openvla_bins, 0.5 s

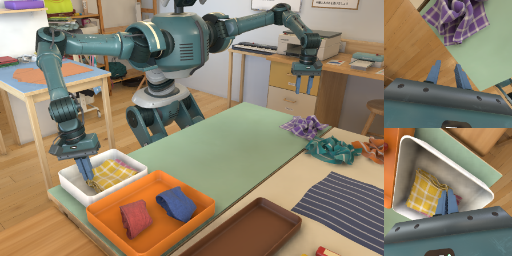R -303 138 947, 18 89 42, -98 17 6, 3. L 471 -157 1377, 0 90 43, -100 -3 6, 35. Base. Camera 565, -1 -91 -42

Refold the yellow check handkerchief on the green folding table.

129 116 122 128 128 128 4 128 128 128 128 128 128 80 128 128 128
